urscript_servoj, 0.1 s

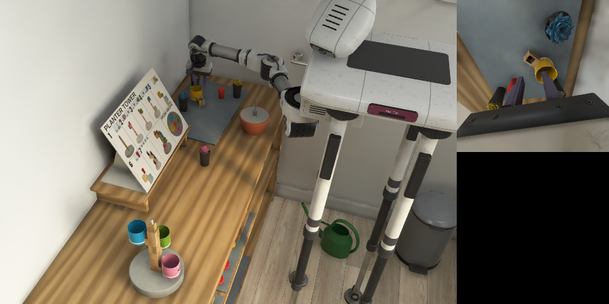R joints 67 90 -92 58 -98 87 -102, 763 -445 905, 0 -16 -99, 100 6 -1, 36. Torso joints 653. Base. Camera 129 1384 2164, 19 -73 -66, -96 -29 4
servoj([1.1715, 1.5714, -1.5970, 1.0171, -1.7183, 1.5218, -1.7839])
rq_move(172)
set_torso([0.653])
set_base([0.000, 0.000, 0.0000])

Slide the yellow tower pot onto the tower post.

servoj([1.1615, 1.5645, -1.6033, 0.9925, -1.7321, 1.4968, -1.8117])
set_base([0.000, 0.000, -0.0002])
